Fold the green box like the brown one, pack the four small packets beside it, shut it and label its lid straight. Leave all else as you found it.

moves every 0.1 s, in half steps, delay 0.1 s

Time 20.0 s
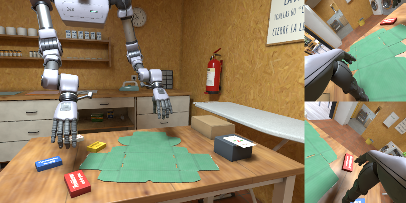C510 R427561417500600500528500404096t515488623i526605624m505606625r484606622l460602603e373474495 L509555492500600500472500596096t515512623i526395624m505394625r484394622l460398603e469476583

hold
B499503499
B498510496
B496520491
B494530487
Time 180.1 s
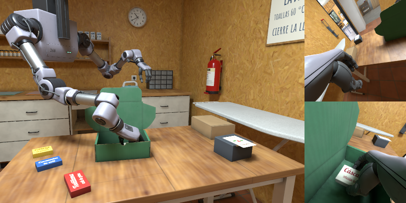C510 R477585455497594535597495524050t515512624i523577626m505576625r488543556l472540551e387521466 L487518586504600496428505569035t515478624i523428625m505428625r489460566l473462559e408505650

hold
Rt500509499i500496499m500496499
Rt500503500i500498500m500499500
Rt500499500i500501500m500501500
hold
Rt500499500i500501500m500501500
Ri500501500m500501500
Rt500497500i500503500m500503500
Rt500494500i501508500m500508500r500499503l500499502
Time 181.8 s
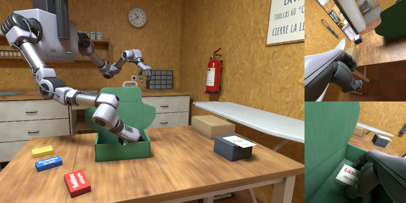C510 R477586455497594534597495524066t515506624i524587626m505587625r489540566l473538559e387521466 L487518586504600496428505569035t515478624i523428625m505428625r489460566l473462559e408505650

R500458500
R498434499
R496416495
R484412481
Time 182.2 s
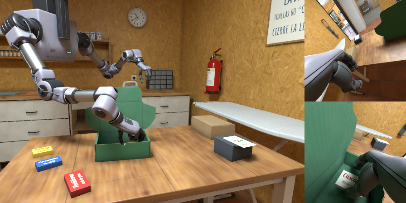C510 R477575455497594534597494524066t515506624i524587626m505587625r489540566l473538559e384523467 L487518587504600496428505569035t515478624i523428625m505428625r489460566l473462559e408505650

R473422468
R479452475
R491482491
hold
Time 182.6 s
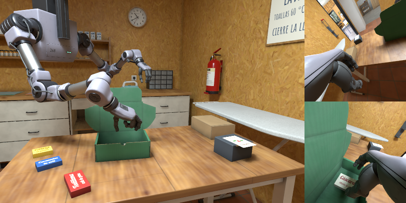C510 R473561450497594534597495524066t515506624i524587626m505587625r489540566l473538559e380524463 L487518586504600496428506569035t515478624i523428625m505428625r489460566l473462559e408505650

hold
R477500461500522500500t500498500i500502500m500503500
R452498423500546500500t500495500i501506500m500506500
R436498407500554500500t500494500m500506500
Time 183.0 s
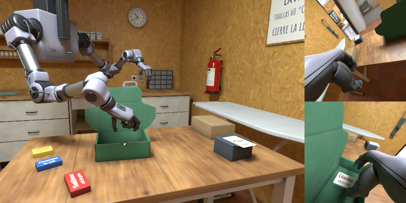C510 R470561445501594534599495513069t515505624i524588626m505589625r489540566l473538559e377525462 L487518587504600496428506569035t515478624i523428625m505428625r489460566l473462559e408505650

R440498409500554500500
R444498413500552500500
R444498413500552500500
R441498411500554500500
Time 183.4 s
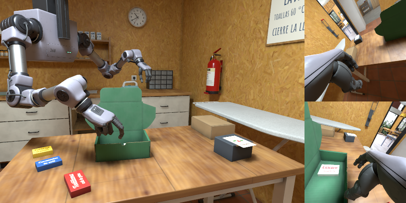C510 R458560425514594532596495473079t515500624i525593626m505593625r489540566l473538559e358530454 L487518587504600496428506569035t515478624i523428625m505428625r489460566l473462559e408505650

R445498416500554500500
R451498425500554500500
R458500432500556500500
R465502443500554500500
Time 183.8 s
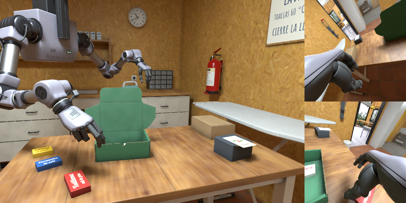C510 R447560408525594524578495438079t515500624i525593626m505594625r489540566l473538559e344529448 L487518586504600496428506569035t515478624i523428625m505428625r489460566l473462559e408505650

R471502454500554500500
R479502465499554502500
R486502475499556502500
R493504485499554502500
